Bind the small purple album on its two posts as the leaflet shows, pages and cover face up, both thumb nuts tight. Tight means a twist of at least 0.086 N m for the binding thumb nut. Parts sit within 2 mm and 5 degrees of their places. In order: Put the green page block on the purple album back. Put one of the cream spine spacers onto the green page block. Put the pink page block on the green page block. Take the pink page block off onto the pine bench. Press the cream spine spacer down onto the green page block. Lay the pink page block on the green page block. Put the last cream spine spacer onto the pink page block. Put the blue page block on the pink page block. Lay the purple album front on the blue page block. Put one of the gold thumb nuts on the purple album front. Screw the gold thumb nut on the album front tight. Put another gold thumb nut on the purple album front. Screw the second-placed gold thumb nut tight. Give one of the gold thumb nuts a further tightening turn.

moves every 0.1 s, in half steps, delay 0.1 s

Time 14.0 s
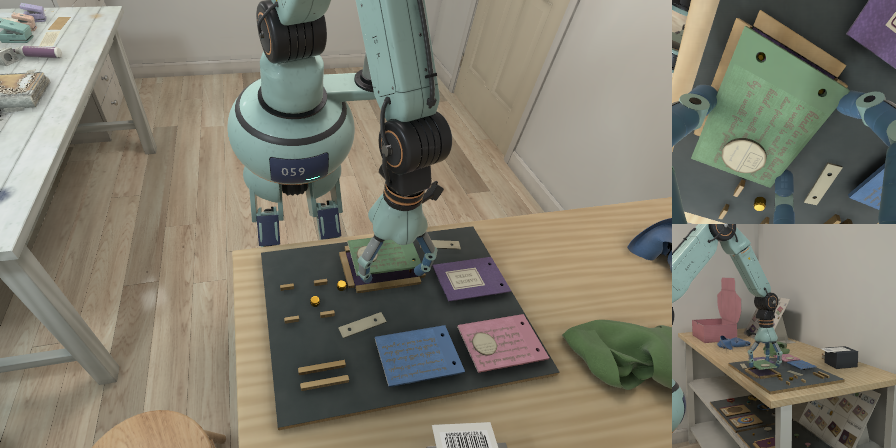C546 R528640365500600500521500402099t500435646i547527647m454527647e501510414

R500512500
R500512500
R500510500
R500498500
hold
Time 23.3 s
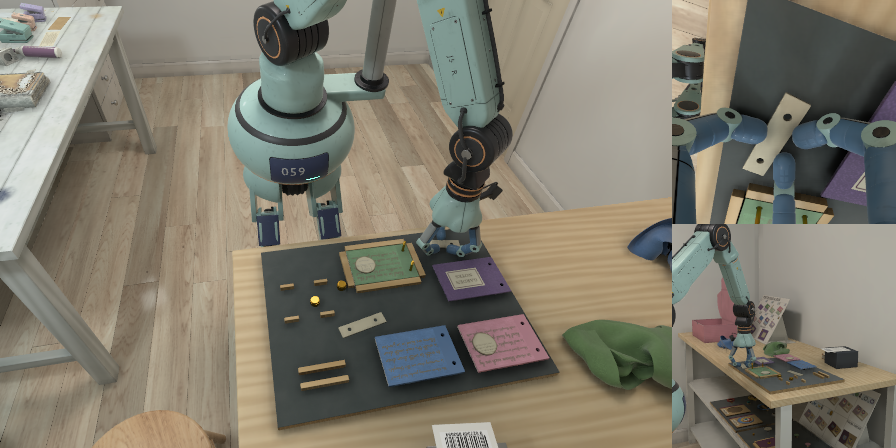C546 R557650383500600500500500400021t500477632i512509632m485510631e519517417

R500500500i498496498
Rm501498500
hold
hold
R500490500
R500478500
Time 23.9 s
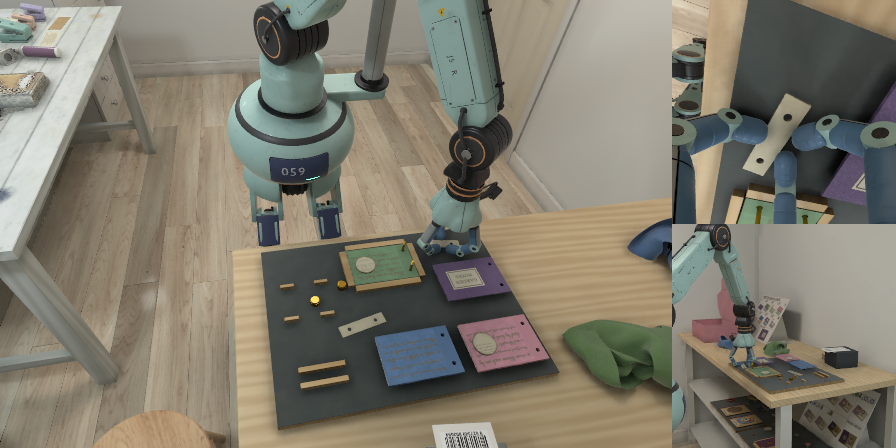C546 R557650383500600500500500400020t500478632i512509632m486510631e519517417

R500470500
R500470500
R500470500i500495499m500498499
R499470498
R493470496500504500500
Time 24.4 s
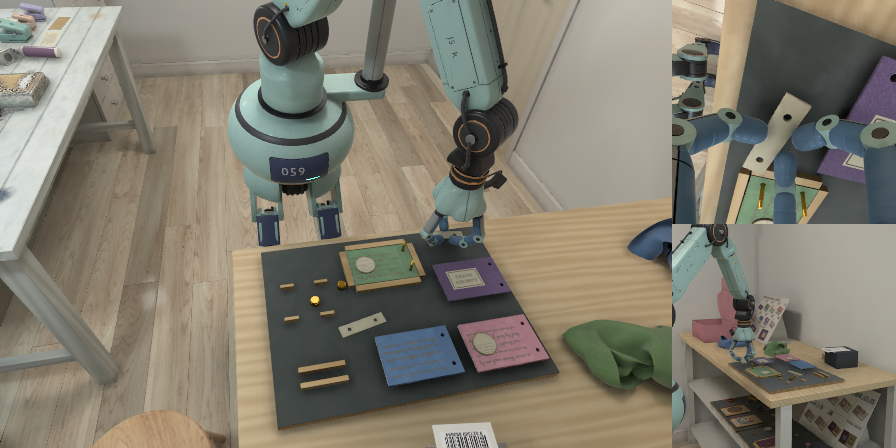C546 R557641383500600500500500400020t500477633i512509632m486509631e515512420

R483470490500512500500
R471478486502528499500
R463488481502544499500
R463496481502554499500
R470500484504558499500t500505498m499498500
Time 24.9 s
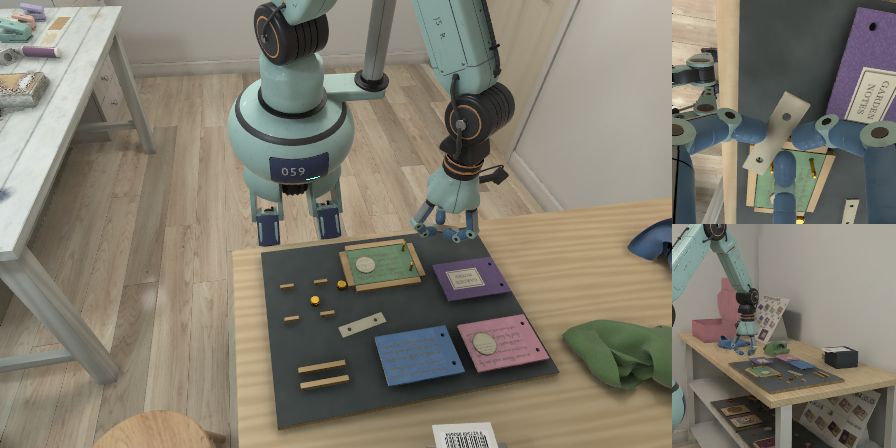C546 R551636380501600501479501402020t500477633i512508632m486509631e510509421

R475500486504560499500
R473500487502562499500
R473500487499562498500
R473500487499562498500
R473500487501562498500
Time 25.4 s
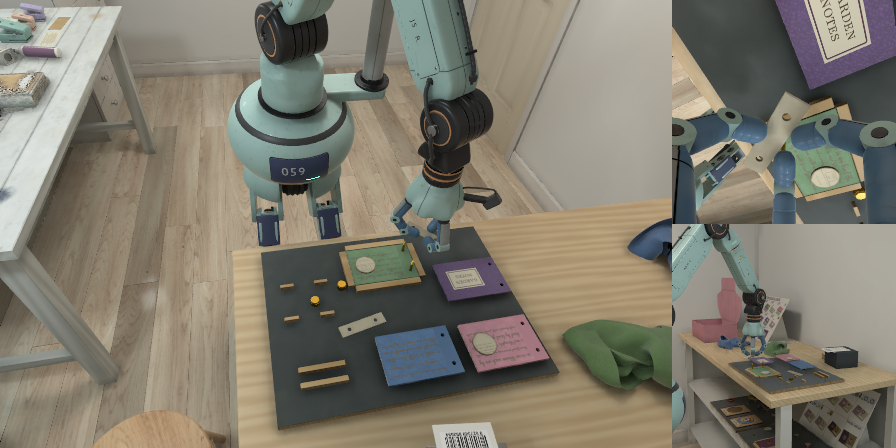C546 R543636376504600502425504434020t500477633i512508632m485509631e505508420

R471500486501560498500
R463502481499554498500
R459506481499546498500
R468514484499530498500
R483520490500512500500
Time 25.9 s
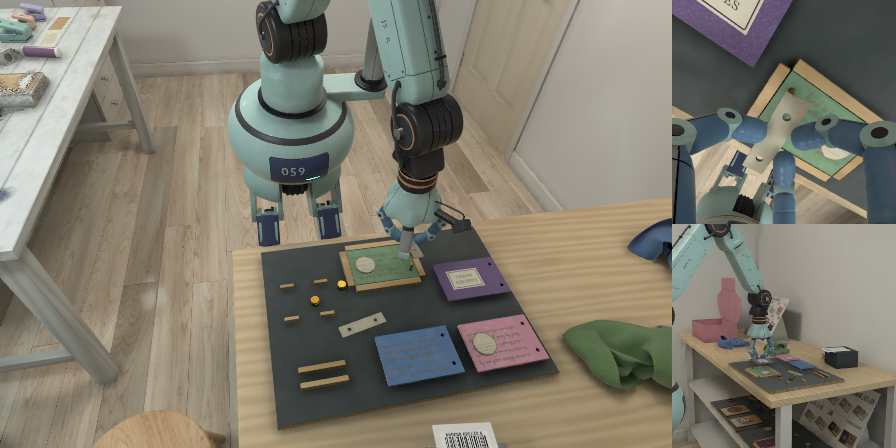C546 R535636371507600500403506476020t500477633i512508632m485509631e501507418

R493516498500502500500
R498506499t500505497i500497500m499498500
hold
hold
hold
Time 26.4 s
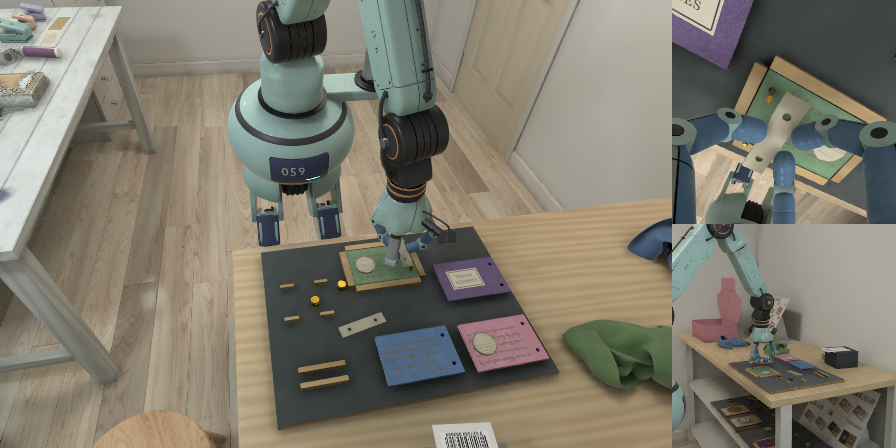C546 R532639370507600500402507481020t500477633i512508632m485509632e501509416

R504500501
R509500502
R513498501
R513498501500498500500
R511498501
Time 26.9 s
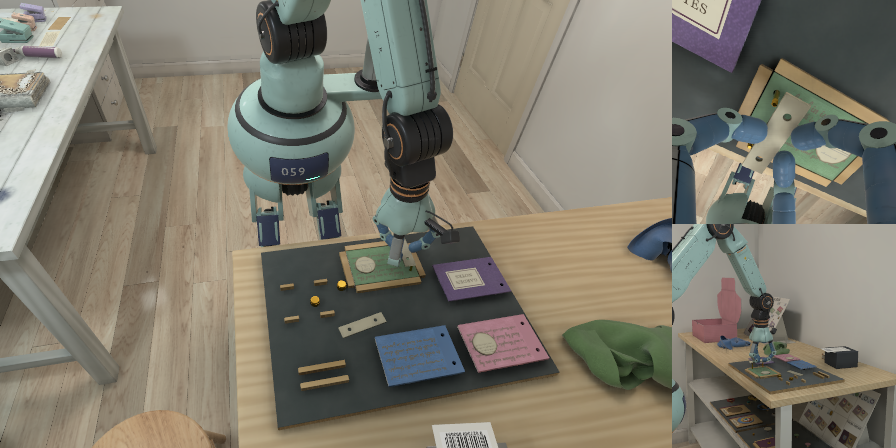C546 R534639370507600500402507481020t500477633i512508632m485509632e502509416

R511498501500498500500
R510500499
R506504500
R502508499
R500510500
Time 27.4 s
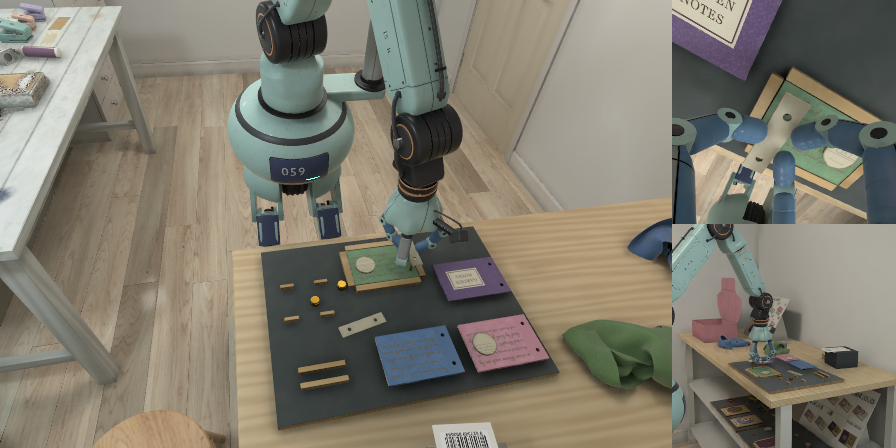C546 R537639370507600500402507479020t500477633i512508632m485509632e503510416

R500512500
R500512500
R500510500
R500500500
Rt500504499i498497498m502499499
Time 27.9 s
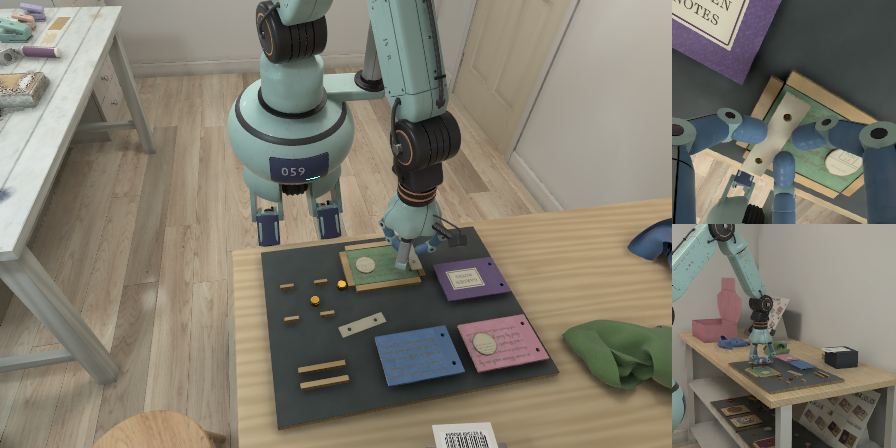C546 R537642370507600500402507479020t500478632i512508632m485509632e503511415

hold
hold
hold
hold
hold
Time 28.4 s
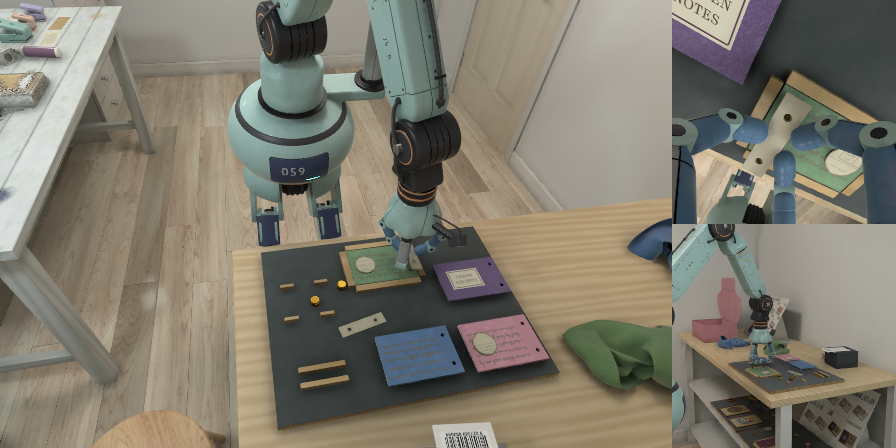C546 R537641370507600500402507480019t500478633i511508632m486509631e503511415

hold
R500502500
R500506500
R500508500
R500500500
hold
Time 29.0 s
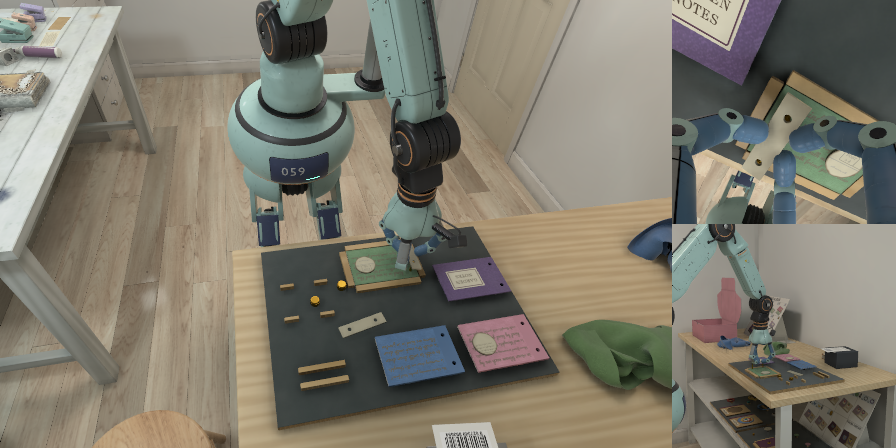C546 R537642370507600500402507480018t500478633i510507630m487508631e504511415

hold
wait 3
R500498500t500503498
Rt500496504i507503507m493503506
R498496501t500476512i529515516m473515515
R498494501t500457513i544524515m455525515
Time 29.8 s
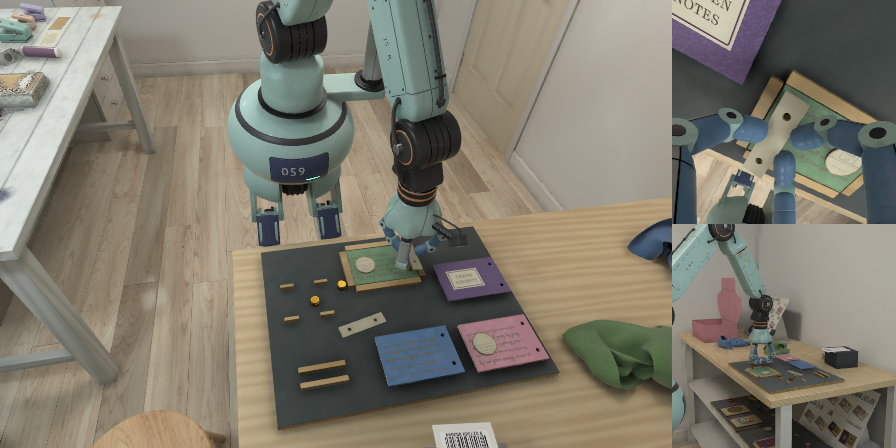C546 R537641370507600500402507479024t500476636i514509635m483510634e503511415

R500480500t500457508i544525508
R505466496500498500500t500472501i529517501m474515501
R521464479500488500500
R540470459500478500500t500496499
R551486448501466502500
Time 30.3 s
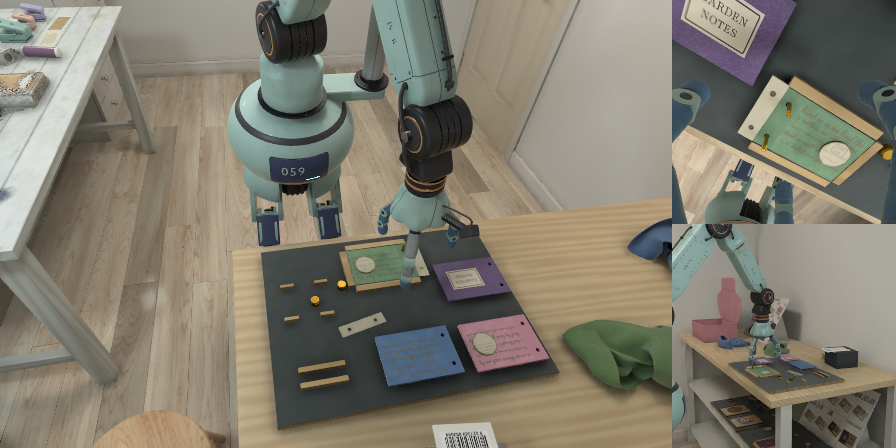C546 R541633366507600501405507471129t500427647i563537647m438536647e504509417

R551498448499456502500t500499500
R545504454499450502500
R542504459499444502500
R537504462498444501500
R535502463498442501500
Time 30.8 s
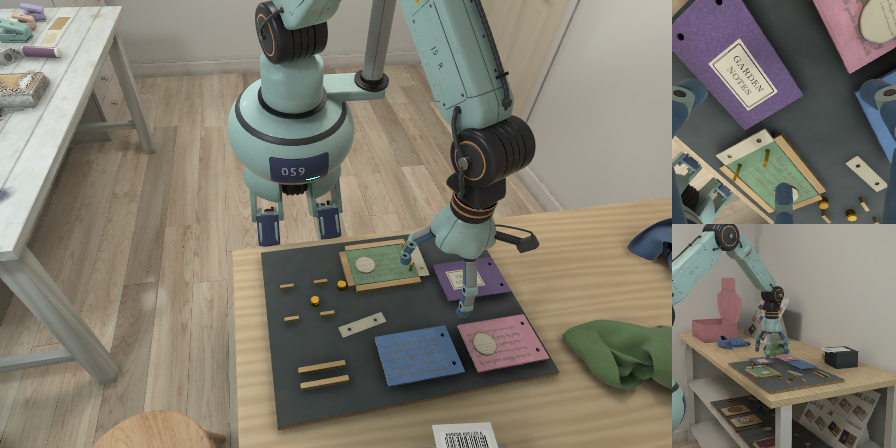C546 R553634354504600502426504433130t500426646i563537647m437536647e510518410

R534502465498442501500
R534504467498442501500
R534504467498442501500
R536502465498442501500
R538504460496444501500
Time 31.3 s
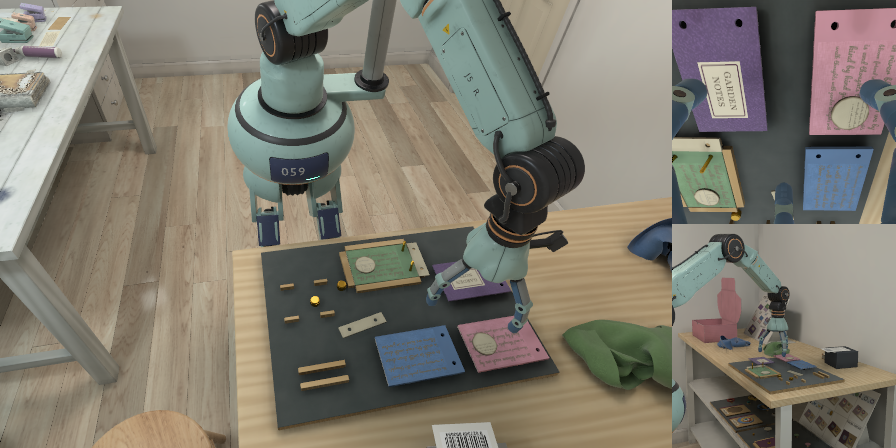C546 R562634345501600502473503404130t500426646i563537647m437536647e516527405

R542504457496448501500
R547504453498454501500
R548504451498462499500
R540504459498476499500
R528504473498486501500
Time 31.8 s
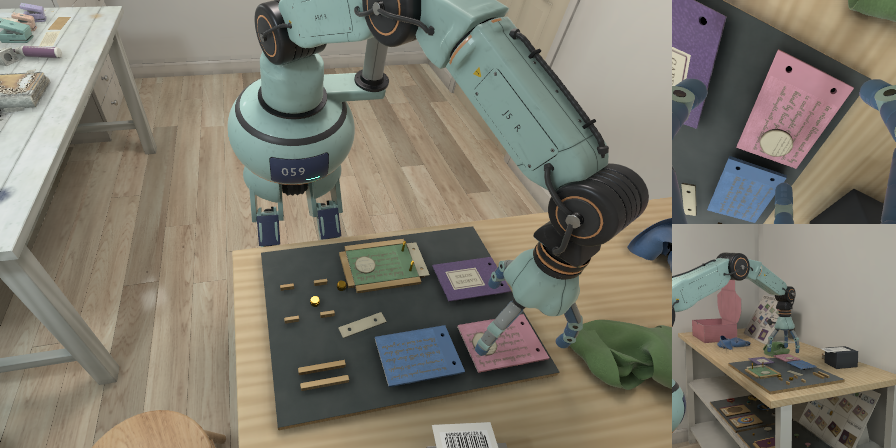C546 R574635332500600501516501401130t500426646i563537647m437536647e524543399

R515502485498492501500
hold
hold
hold
R492510494
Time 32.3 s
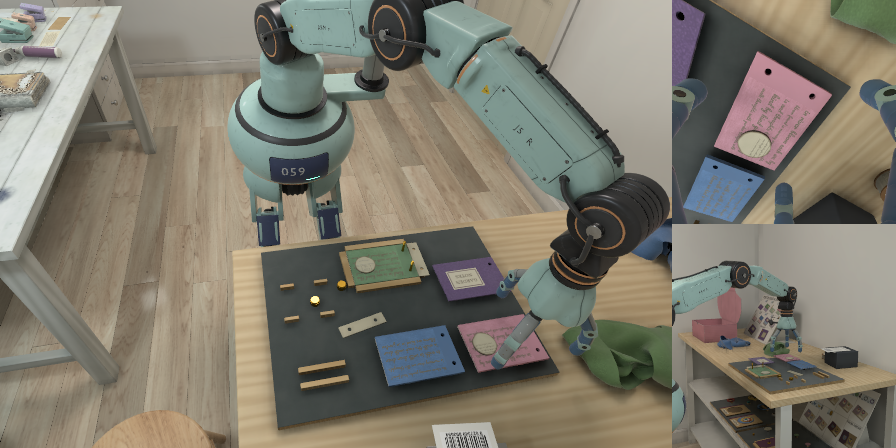C546 R577635330500600500521500402130t500426646i563537647m437536647e527551397

R485520490
R482532489
R485536490
R492532494
R498524499
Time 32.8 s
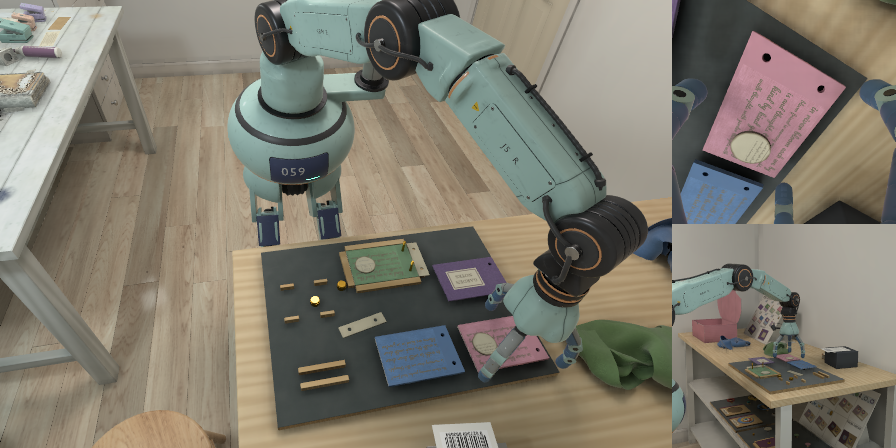C546 R574643327500600500521500402130t500426646i563537647m437536647e526554395

R500514500
hold
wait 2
Rt500513500i490494500m510494500
hold
Rt500511500i491494500m510494500
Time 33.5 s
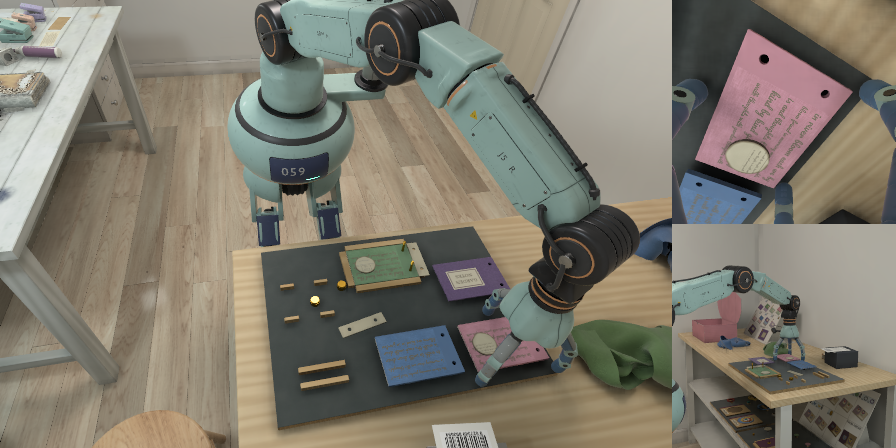C546 R574645327500600500521500402125t500429647i561536647m439535647e526555394

Rt500505500i491494500m510495500
Rt500495500i498499500m502499500
Rt500499501i495497501m505496501
Rt500502502m502496501
Rt500508501i491494500m509494500
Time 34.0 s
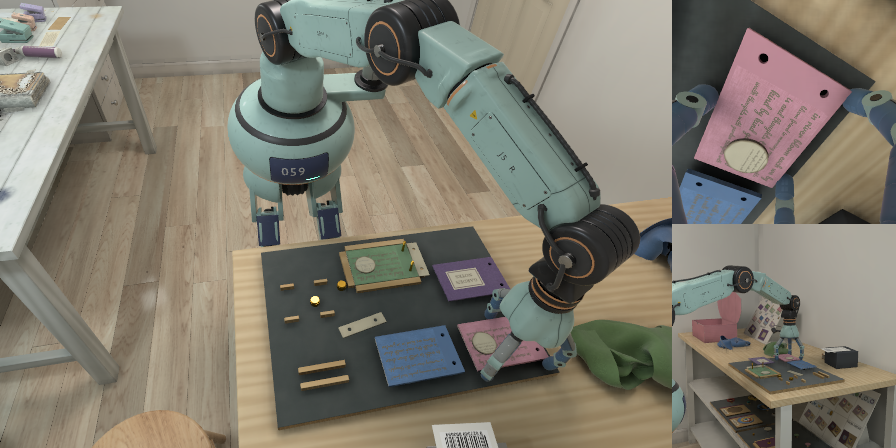C546 R574645327500600500521500402106t500435647i551530647m449530647e526555394

Rm509495499
Rt500508499i493495499m509495499
Rt500509500m505495500
R500490500t500508500i496495500m503495500
R500474500i497494500
